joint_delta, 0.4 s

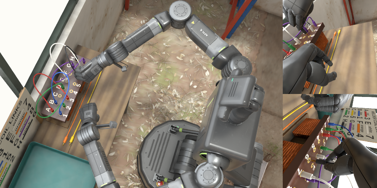R joints 95 33 -102 87 60 -21 -29, 658 -54 184, 79 -2 -62, 4 100 1, 0, tips 14 38 125, 16 56 127, 6 44 67, -10 42 59, -22 41 53. L joints 72 39 -77 89 95 -46 -14, 525 64 96, -10 -23 -97, -55 82 -14, 8, tips 15 -31 124, 15 -63 125, 7 -44 74, -10 -40 66, -22 -39 60. Torso joints 257. Base. Camera 341 439 1509, 1 -35 -94, -94 -32 10

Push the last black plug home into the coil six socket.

R467526523506481546513500t501510497i502491497m500500500r500500500l500500500 L500500500500500500500501t501500500i500500500m500501500r500500500l500500500 B500500500
